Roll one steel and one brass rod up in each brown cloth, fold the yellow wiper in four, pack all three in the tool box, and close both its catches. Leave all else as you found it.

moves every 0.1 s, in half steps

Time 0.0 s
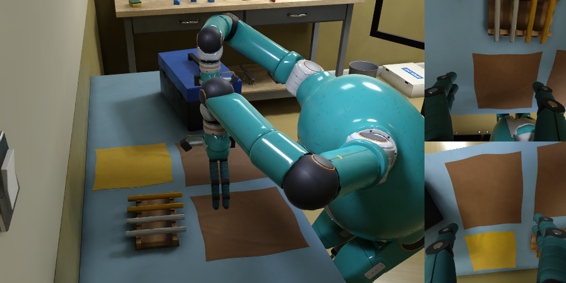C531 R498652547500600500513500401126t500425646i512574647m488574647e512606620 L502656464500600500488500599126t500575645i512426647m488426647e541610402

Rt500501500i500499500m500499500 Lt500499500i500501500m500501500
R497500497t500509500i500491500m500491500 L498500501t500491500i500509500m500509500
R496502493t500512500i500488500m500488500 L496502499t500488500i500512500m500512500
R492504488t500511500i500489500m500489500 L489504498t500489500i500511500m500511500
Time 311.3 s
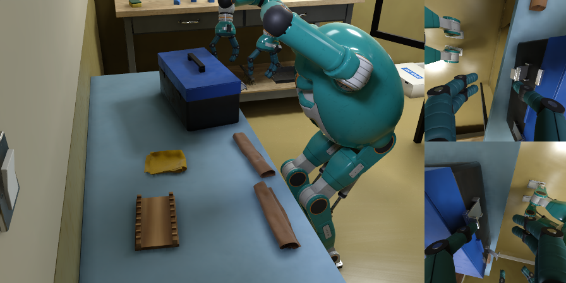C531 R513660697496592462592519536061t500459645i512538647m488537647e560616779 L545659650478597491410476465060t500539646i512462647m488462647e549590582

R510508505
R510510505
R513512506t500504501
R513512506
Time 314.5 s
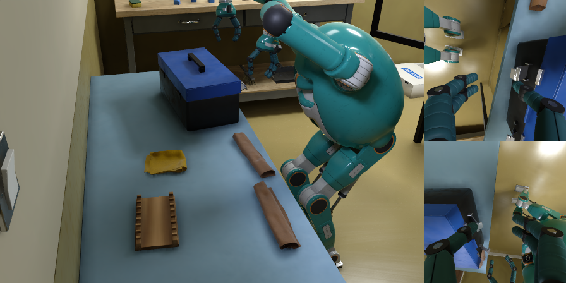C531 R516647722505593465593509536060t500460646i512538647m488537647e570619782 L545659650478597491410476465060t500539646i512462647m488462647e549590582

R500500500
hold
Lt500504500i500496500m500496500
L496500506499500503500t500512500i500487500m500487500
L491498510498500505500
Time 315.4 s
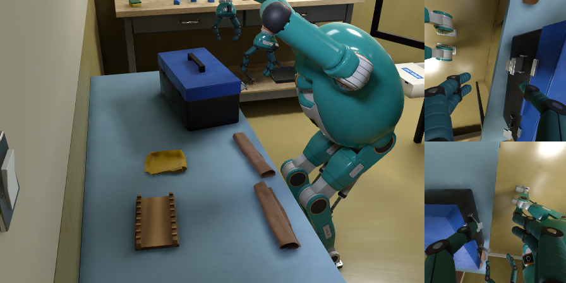C531 R516647722505594465593509536060t500460646i512538647m488537647e570619782 L541658655470595489411468467084t500551646i512450647m488450647e549590588

L468494535494504517500e493510543
L465494532494502519500
L461494527494502519500
L459498522492502520500
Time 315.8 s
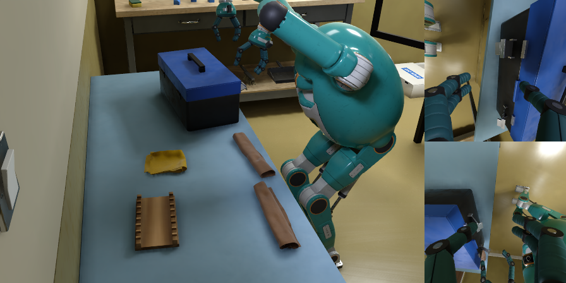C531 R516647722505594465593509536060t500460646i512538647m488537647e570619782 L533657662458590485415456470085t500551646i512450647m488450647e548591597

L459500517492502520500
L459500517493502522500
L458498518493502522500
L459498517495502521500
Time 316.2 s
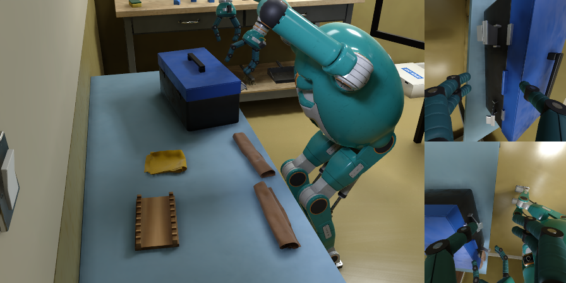C531 R516647722505594465593509536060t500460646i512538647m488537647e570619782 L523656666445581481423442474085t500551646i512450647m488450647e549590604

L460502513494500519500
L460504508494500517500e494516519
L462506501496502517500e486526507
L466508494497502514500e488520502
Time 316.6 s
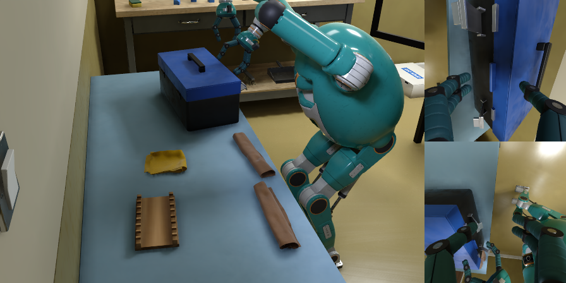C531 R516647722505594465593509536060t500460646i512538647m488537647e570619782 L515657667435573478431431477085t500551646i512450647m488450647e548593608

L473508491496500512500e494510500
L478508493497500510500
L485506495498500505500
L490504497499500503500
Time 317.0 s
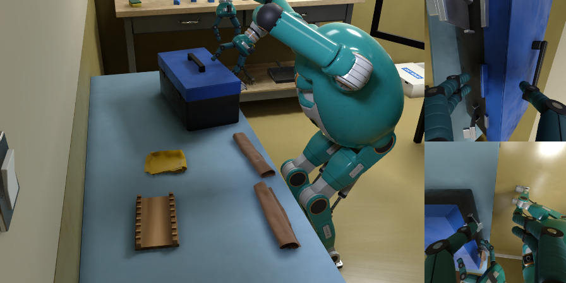C531 R516647722505594465593509536060t500460646i512538647m488537647e570619782 L510658666430568477436426479085t500551646i512450647m488450647e547595608

L495502498
hold
hold
hold
L497502499
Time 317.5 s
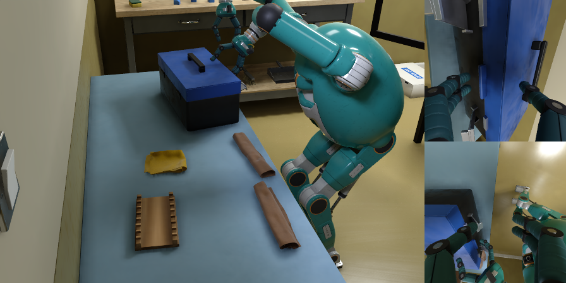C531 R516647722505594465593509536060t500460646i512538647m488537647e570619782 L509659665430567476436426479085t500551646i512450647m488450647e547595608

L495504498
L490506497
L485506495
L485504493
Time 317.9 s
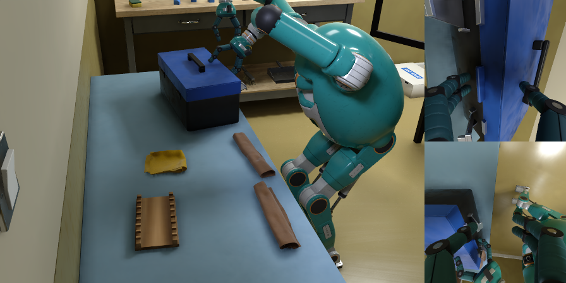C531 R516647722505594465593509536060t500460646i512538647m488537647e570619782 L507660665430567476436426479085t500551646i512450647m488450647e546596607

L485500493
L488498496
L492496496
L495494498
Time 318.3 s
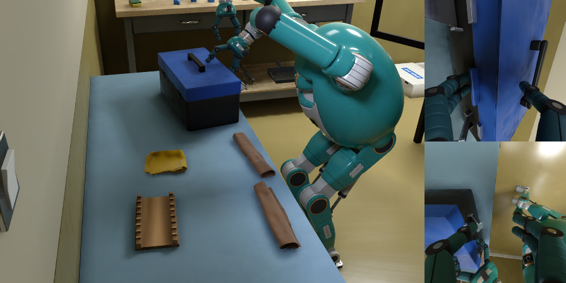C531 R516647722505594465593509536060t500460646i512538647m488537647e570619782 L504659664430567476436426479085t500551646i512450647m488450647e546597606

L497492499
L500492500
L500494500
L500494500
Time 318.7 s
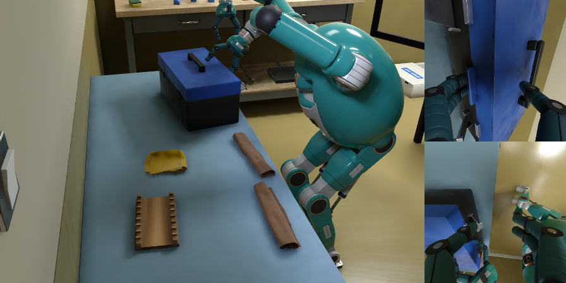C531 R516647722505594465593509536060t500460646i512538647m488537647e570619782 L504658663430567476436426479085t500551646i512449647m488449647e546596606

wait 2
Li500502500
Lm500502500
hold
Li500503500
L500494500i500503499
L500490500m500503499
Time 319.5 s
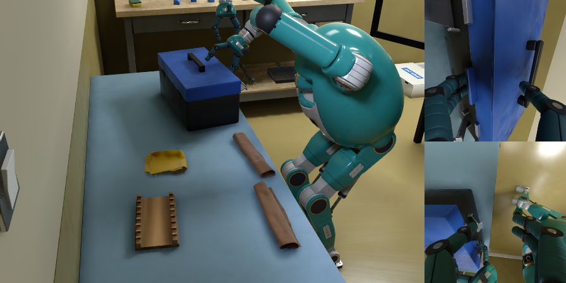C531 R516647722505594465593509536060t500460646i512538647m488537647e570619782 L504657663430567476436426479086t500551646i512449647m488449647e546596605

L498484501501500497500i500503499
L497478499i500503500
L497472499501500497500
L495468498500500496500
